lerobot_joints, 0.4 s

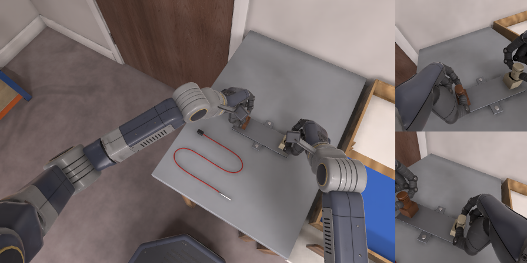R joints 24 41 -55 74 34 -56 34, 609 -50 811, -2 39 -92, 100 4 0, 8, tips 17 30 107, 20 61 107, 6 45 62, -10 43 56, -22 42 51. L joints 33 40 -62 79 33 -54 39, 606 81 813, 4 -42 -91, -100 -4 -2, 8, tips 18 -31 107, 18 -61 109, 6 -45 63, -10 -43 56, -22 -42 51. Torso joints 547. Base. Camera 265 -7 1493, 31 25 -92, 55 -84 -4
{"right_j1.pos": 23.9, "right_j2.pos": 41.2, "right_j3.pos": -55.1, "right_j4.pos": 73.7, "right_j5.pos": 34.3, "right_j6.pos": -55.9, "right_j7.pos": 34.0, "right_grip.pos": 8, "right_thumb_x.pos": 16.8, "right_thumb_y.pos": 30.3, "right_thumb_z.pos": 107.0, "right_index_x.pos": 19.9, "right_index_y.pos": 61.0, "right_index_z.pos": 106.9, "right_middle_x.pos": 6.3, "right_middle_y.pos": 45.4, "right_middle_z.pos": 62.4, "right_ring_x.pos": -9.9, "right_ring_y.pos": 43.0, "right_ring_z.pos": 55.7, "right_little_x.pos": -21.9, "right_little_y.pos": 41.8, "right_little_z.pos": 50.7, "left_j1.pos": 32.6, "left_j2.pos": 40.3, "left_j3.pos": -61.8, "left_j4.pos": 78.6, "left_j5.pos": 33.0, "left_j6.pos": -53.8, "left_j7.pos": 39.3, "left_grip.pos": 8, "left_thumb_x.pos": 17.8, "left_thumb_y.pos": -30.7, "left_thumb_z.pos": 106.9, "left_index_x.pos": 18.4, "left_index_y.pos": -61.0, "left_index_z.pos": 108.7, "left_middle_x.pos": 6.3, "left_middle_y.pos": -45.3, "left_middle_z.pos": 62.6, "left_ring_x.pos": -10.1, "left_ring_y.pos": -43.3, "left_ring_z.pos": 55.7, "left_little_x.pos": -22.1, "left_little_y.pos": -41.5, "left_little_z.pos": 50.7, "t1.pos": 547.4, "forward.pos": 0.0, "left.pos": 0.0, "turn_left.pos": 0.0}

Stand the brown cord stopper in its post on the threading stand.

{"right_j1.pos": 24.0, "right_j2.pos": 40.9, "right_j3.pos": -55.3, "right_j4.pos": 73.4, "right_j5.pos": 34.2, "right_j6.pos": -55.7, "right_j7.pos": 33.8, "right_grip.pos": 0, "right_thumb_x.pos": 15.8, "right_thumb_y.pos": 38.4, "right_thumb_z.pos": 102.9, "right_index_x.pos": 19.9, "right_index_y.pos": 50.0, "right_index_z.pos": 101.9, "right_middle_x.pos": 6.3, "right_middle_y.pos": 44.5, "right_middle_z.pos": 63.0, "right_ring_x.pos": -10.0, "right_ring_y.pos": 43.2, "right_ring_z.pos": 55.6, "right_little_x.pos": -21.5, "right_little_y.pos": 41.8, "right_little_z.pos": 50.6, "left_j1.pos": 32.4, "left_j2.pos": 39.3, "left_j3.pos": -61.9, "left_j4.pos": 76.9, "left_j5.pos": 32.8, "left_j6.pos": -52.0, "left_j7.pos": 38.5, "left_grip.pos": 0, "left_thumb_x.pos": 18.7, "left_thumb_y.pos": -39.9, "left_thumb_z.pos": 102.5, "left_index_x.pos": 20.2, "left_index_y.pos": -49.8, "left_index_z.pos": 103.0, "left_middle_x.pos": 6.3, "left_middle_y.pos": -44.5, "left_middle_z.pos": 63.1, "left_ring_x.pos": -10.3, "left_ring_y.pos": -43.6, "left_ring_z.pos": 55.5, "left_little_x.pos": -21.8, "left_little_y.pos": -41.5, "left_little_z.pos": 50.7, "t1.pos": 547.2, "forward.pos": -0.1, "left.pos": 0.1, "turn_left.pos": 0.0}
